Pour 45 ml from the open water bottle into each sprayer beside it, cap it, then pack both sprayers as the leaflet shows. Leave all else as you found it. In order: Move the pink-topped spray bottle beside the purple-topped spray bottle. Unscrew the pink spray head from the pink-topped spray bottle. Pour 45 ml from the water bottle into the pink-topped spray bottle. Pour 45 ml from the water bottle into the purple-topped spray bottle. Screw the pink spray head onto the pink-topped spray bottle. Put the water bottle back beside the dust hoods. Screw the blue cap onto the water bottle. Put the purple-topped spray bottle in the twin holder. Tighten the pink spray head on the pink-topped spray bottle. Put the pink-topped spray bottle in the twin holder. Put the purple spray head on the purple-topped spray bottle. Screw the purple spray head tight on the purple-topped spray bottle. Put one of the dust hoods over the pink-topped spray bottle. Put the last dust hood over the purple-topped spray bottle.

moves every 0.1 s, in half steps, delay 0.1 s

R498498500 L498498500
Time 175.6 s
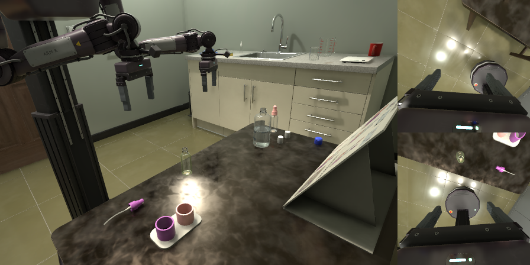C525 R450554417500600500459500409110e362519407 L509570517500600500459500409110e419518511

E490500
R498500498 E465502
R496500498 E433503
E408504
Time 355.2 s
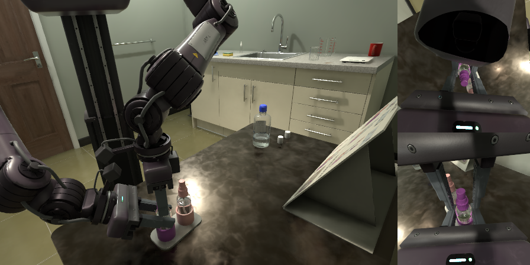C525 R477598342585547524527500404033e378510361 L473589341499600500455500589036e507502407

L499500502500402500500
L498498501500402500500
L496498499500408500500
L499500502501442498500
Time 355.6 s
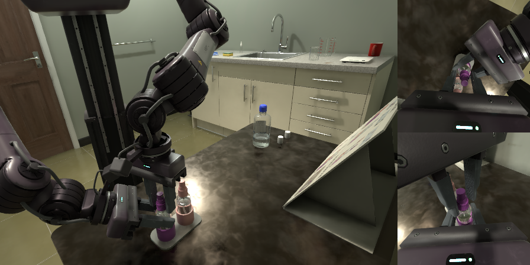C525 R477598342585547524527500404033e378510361 L473589341499600500406499535036e501508411

hold
hold
hold
L499498502500500500477
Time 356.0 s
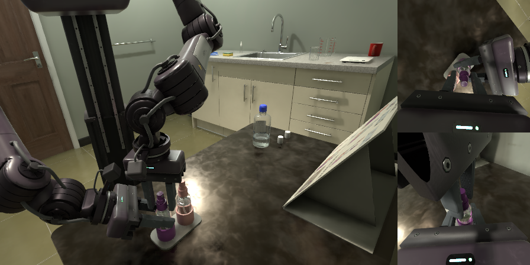C525 R477598342585547524527500404033e378510361 L473590341500600500402500518036e501508412

hold
hold
hold
hold
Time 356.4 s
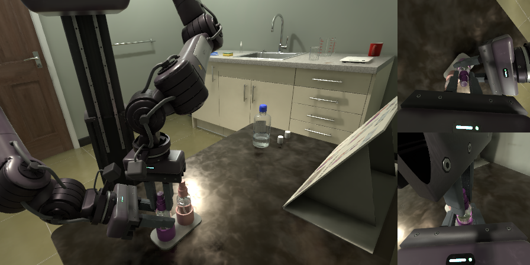C525 R477598342585547524527500404033e378510361 L473590341500600500402500518022e500508412

hold
L500498500498524499500
L500498500498566499500
L500498500498594499500
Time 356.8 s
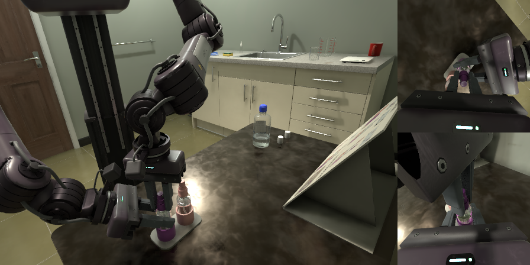C525 R477598342585547524527500404033e378510361 L473590341500600500405500532022e502507410

L500498500498602499500
L500498500498604499500
L500498500498606499500
L500498500498606499500
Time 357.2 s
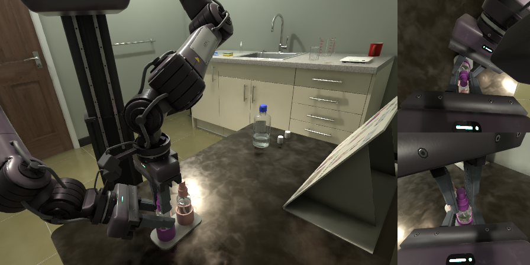C525 R477598342585547524527500404033e378510361 L473590341500600500455500589022e508501405

L500498500498604499500
L500498500498604499500
L500498500498606499500
L500498500498606499500
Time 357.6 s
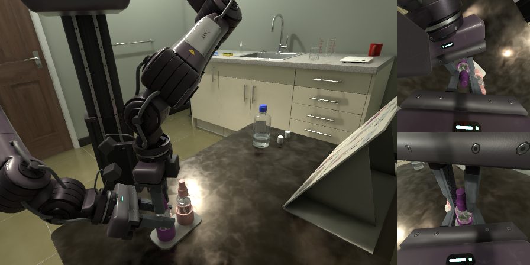C525 R477598342585547524527500404033e378510361 L473590341500600500532500595022e511496400

L500498500498604499500
L500498500498604499500
L500498500498604499500
L500498500498604499500
